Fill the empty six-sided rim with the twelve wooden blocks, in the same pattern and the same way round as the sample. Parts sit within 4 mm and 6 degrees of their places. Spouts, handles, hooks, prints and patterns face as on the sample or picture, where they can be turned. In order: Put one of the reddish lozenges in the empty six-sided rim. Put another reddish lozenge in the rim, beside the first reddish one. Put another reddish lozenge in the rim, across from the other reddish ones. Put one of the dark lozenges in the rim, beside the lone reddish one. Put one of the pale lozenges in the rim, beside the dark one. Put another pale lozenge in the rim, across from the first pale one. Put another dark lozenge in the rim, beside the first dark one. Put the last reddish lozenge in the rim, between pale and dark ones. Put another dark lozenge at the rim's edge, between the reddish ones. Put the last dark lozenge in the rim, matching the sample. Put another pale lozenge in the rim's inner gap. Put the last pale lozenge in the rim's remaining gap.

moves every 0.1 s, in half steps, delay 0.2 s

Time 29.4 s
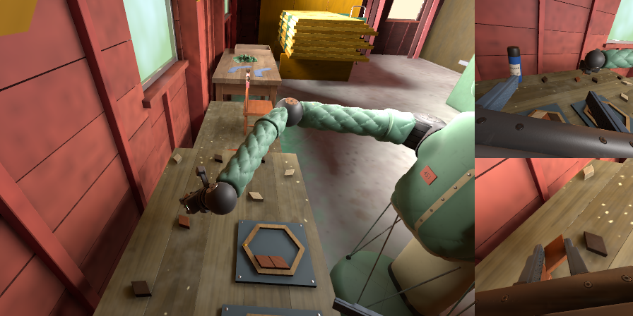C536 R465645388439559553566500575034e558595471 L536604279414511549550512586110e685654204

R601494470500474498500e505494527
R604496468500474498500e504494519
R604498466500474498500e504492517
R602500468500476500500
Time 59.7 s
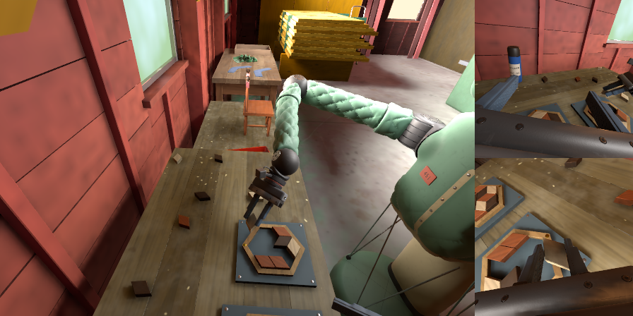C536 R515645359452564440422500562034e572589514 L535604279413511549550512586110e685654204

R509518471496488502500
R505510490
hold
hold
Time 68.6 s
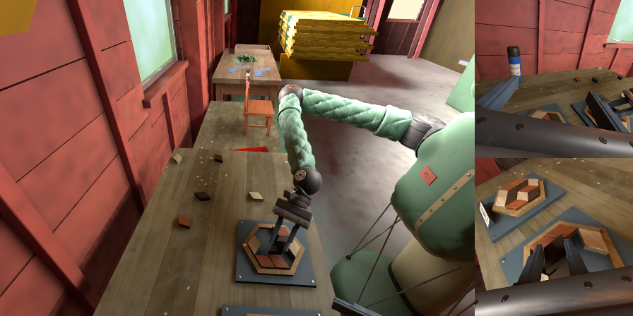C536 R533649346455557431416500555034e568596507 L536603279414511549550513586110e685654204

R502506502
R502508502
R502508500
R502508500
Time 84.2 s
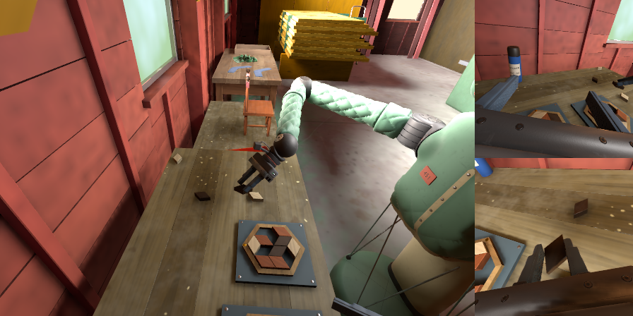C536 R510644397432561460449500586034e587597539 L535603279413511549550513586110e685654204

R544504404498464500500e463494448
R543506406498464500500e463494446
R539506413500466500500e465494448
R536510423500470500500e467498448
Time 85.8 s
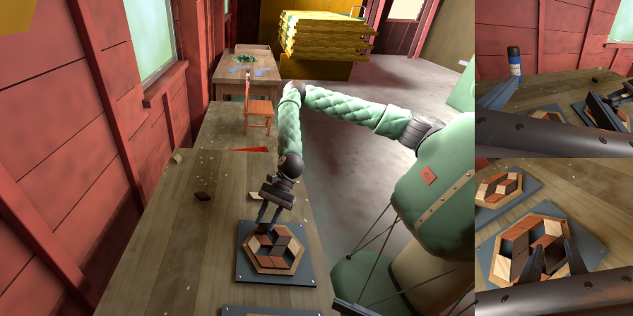C536 R524650363457562434416500554034e575596521 L536603279413511549550513586110e685654204

R504512502
R502510500
R500508500
R502506502e495502491
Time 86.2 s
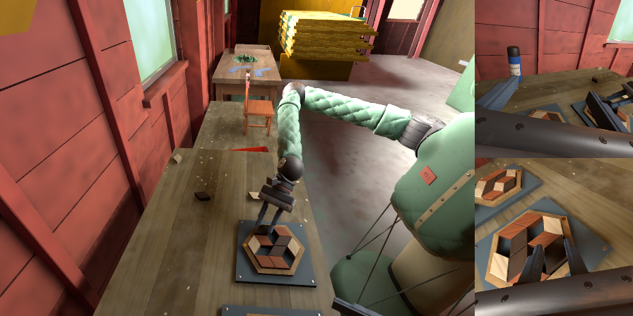C536 R524653363457562434416500554034e575598521 L535604279414511549550512586110e685654204

R502506504
R502504502
R502502502
hold
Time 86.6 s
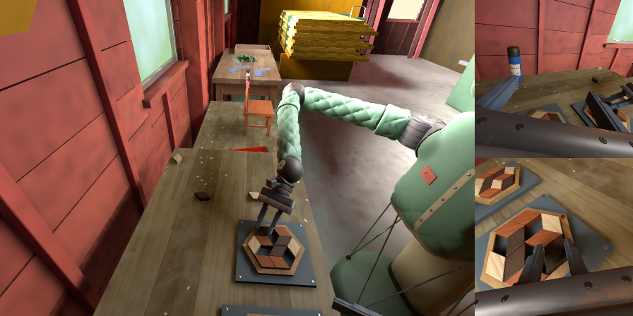C536 R524654363457562434416500554034e575599521 L536603279413511549550513586110e685654204

R502500502
hold
R502498502
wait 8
R502496502500500500510
R502496502500500500507
hold
hold
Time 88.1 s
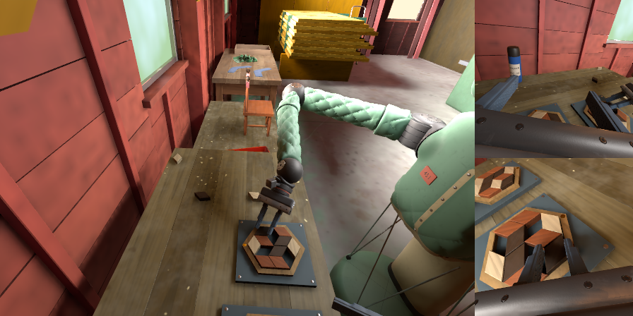C536 R524654363457562434416500554037e575599521 L535604279414511549550513586110e685654204

hold
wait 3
R502484500
R502470496
R503468474
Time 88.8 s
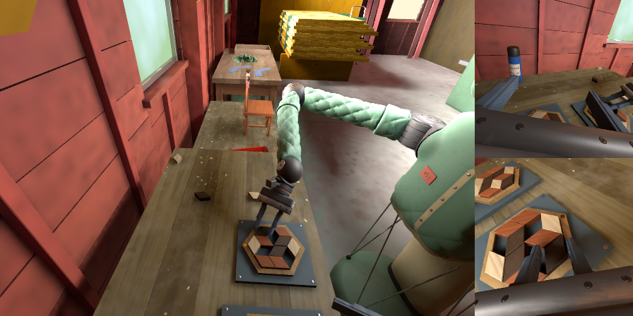C536 R524654363457562434416500554041e575598521 L535603279414511549550513586110e685654204

R501478452502500500500e471484443
R501494434e465494432
R501502432502500498500e465504430
R503512452e473514445
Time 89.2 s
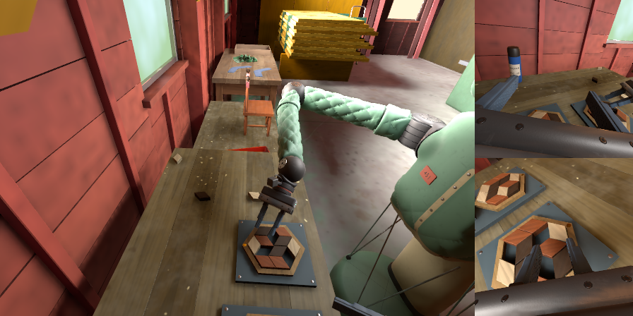C536 R524649356457562434416500554041e570595512 L536603279413511549550513586110e685654204

R501512474e483514466
R503510492e492508483
Re495502487
hold
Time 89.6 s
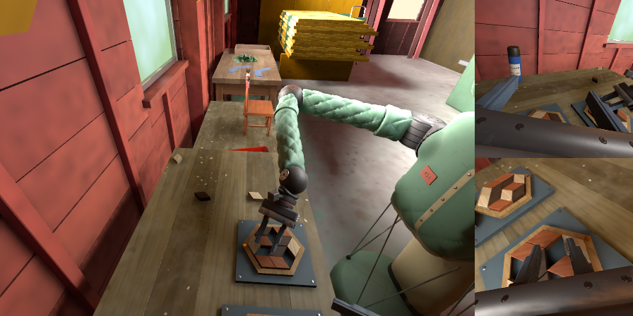C536 R524652346458563435416500554041e567597505 L535604279414511549550512586110e684654204

hold
R496504500
R492510497
R494508497
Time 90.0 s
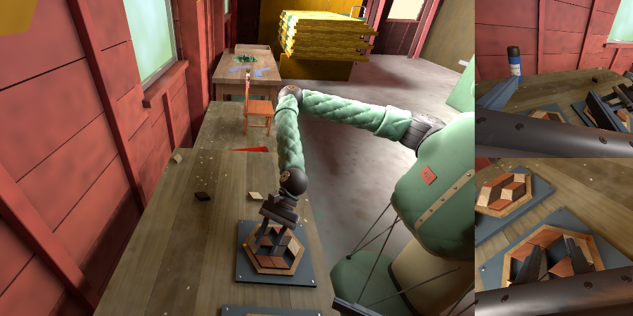C536 R524652346458563435416500554041e567597505 L536603279413511549550513586110e685654204

R500502500
hold
hold
R502502502502500500489
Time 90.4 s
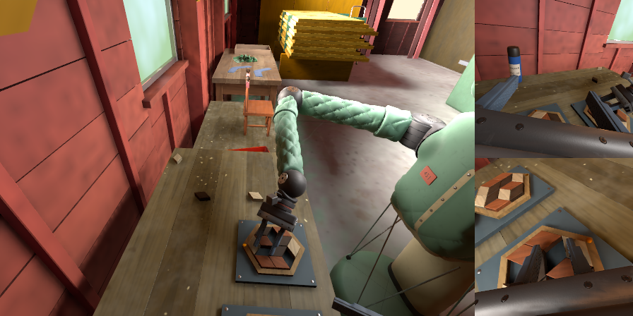C536 R523654346458563435416500554041e567598504 L536603279413511549550513586110e685654204

hold
R502502500500500500500
hold
R502502502
hold
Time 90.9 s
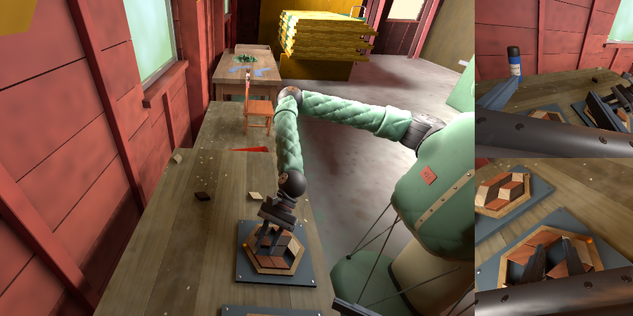C536 R523654345458563435416500554030e566598504 L536604279414511549550512586110e684654204

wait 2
R502486502
R502472502500502500470
R502472502500508500500
R504484502500518500500
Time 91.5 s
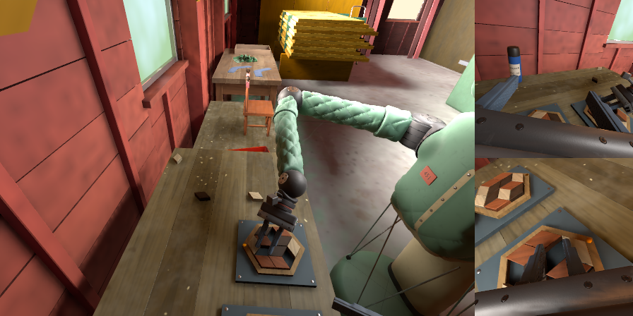C536 R522652346457563435416500554030e567597505 L535604279414511549550512586110e684654204

R504496502500526500500e488518475
R506500505500534500500
R506500505500536500500
R506500505500538500500e484518460
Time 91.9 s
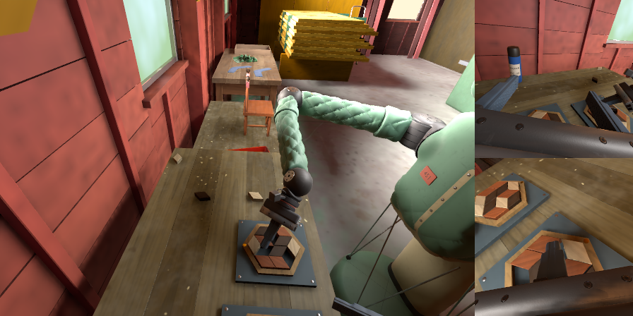C536 R523650346449563442425500566000e565599502 L536603279413511549550513586110e685654204

R504500504500538502500
R506498505500538502500
R504500504500538502500e483512448
R504500504500538502500
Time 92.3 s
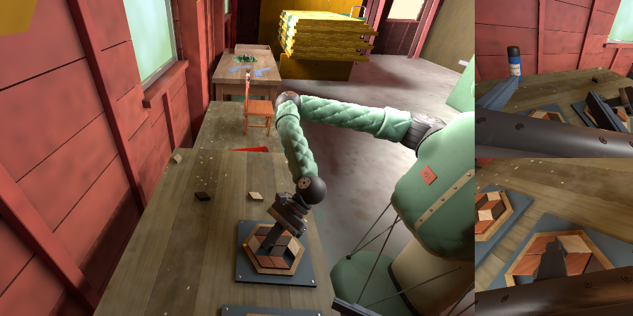C536 R523651347434563458446500584000e562602494 L536603279413511549550512586110e685654204

R506502505500538502500e484506442
R506500505500538500500
R506500505500536500500
R505502507500536500500
